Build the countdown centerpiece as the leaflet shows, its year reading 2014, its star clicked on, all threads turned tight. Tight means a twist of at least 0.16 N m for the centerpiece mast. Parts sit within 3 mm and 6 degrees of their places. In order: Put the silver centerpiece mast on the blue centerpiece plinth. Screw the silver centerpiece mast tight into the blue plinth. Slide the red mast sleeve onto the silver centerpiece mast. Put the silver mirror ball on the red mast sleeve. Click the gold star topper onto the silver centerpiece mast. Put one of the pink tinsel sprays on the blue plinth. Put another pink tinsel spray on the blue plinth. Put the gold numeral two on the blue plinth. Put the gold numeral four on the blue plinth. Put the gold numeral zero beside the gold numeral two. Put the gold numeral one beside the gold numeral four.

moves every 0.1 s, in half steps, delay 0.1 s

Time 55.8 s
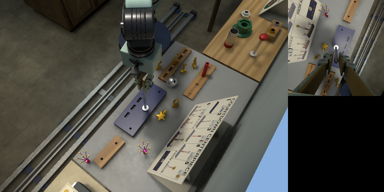C561 R492703373500600500407500537020e492588488

hold
hold
R500500500500502500488
R500500500
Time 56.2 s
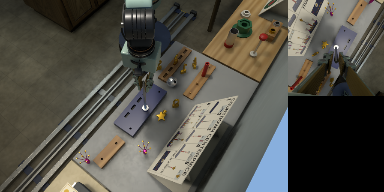C561 R492703373500600500404500529020e492588488

hold
hold
R500500500500504500500
R500500500500530500500
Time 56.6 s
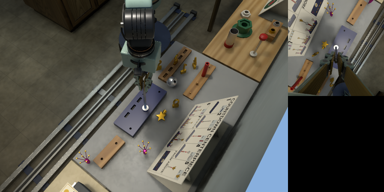C561 R492703373500600500404500530011e492588488

R500500500500560500500
R500500500500576500500
R500500500500580500500
R500500500500580500500
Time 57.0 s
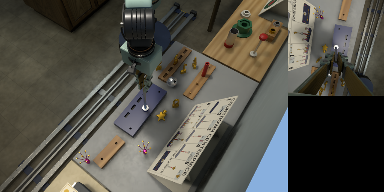C561 R492703373500600500422500563011e492588488

R500500500500580500500
R500500500500580500500
R500500500500580500500
R500502500500578500500
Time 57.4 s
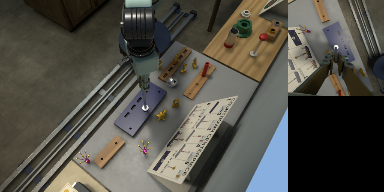C561 R492703373500600500472500596011e492588488

R500502500502578499500
R500502500502580499500
R500502500500580500500
R500502500500580500500
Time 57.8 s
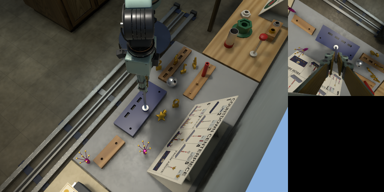C561 R492703373500600500531500595011e492588488

R500502500500580500500
R500500500500580500500
R500502500500578500500
R500502500502578499500
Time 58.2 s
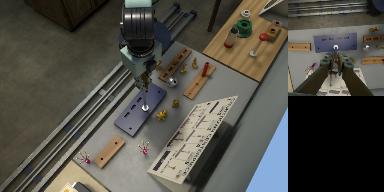C561 R492703373500600500580500560011e492588488

R500502500502580499500
R500502500500580500500
R500502500500580500500
R500502500500580500500
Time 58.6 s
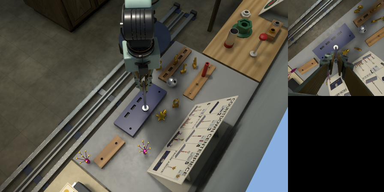C561 R492703373500600500600500497011e492588488

R500502500500580500500
R500502500500578500500
R500502500502578499500
R500502500502580499500
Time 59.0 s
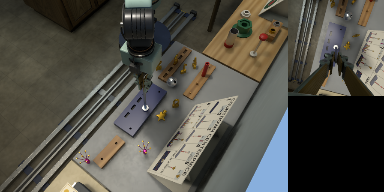C561 R492703373500600500581500441011e492588488

R500502500500580500500
R502502499500580500500
R502502499500580500500
R500502500500580500500
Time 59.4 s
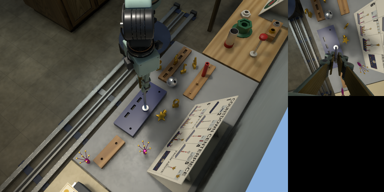C561 R492703373500600500539500408011e492588488

R500502500500578500500
R500502500500578500500
R502502499500580500500
R502502499500580500500
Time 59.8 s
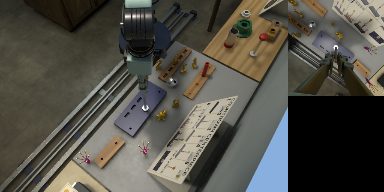C561 R492703373500600500481500402011e492588488

R502502499500580500500
R500502500500580500500
R500502500499580498500
R500502500499580498500
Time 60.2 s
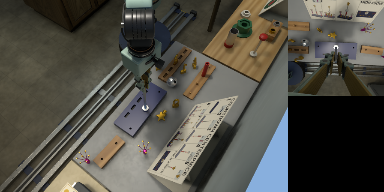C561 R492703373500600500428500431011e492588488

R502502499502572499500
R502502499502542499500
hold
hold
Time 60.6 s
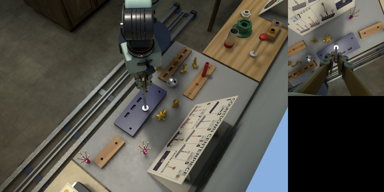C561 R492703373500600500404501473011e492589487

R500502500500500500510
R500500500500500500509
hold
hold
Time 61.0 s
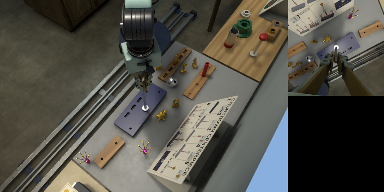C561 R492703373501600500404501473015e492589488

hold
R500500500500478500500
R500500500500446500500
R500500500500426500500
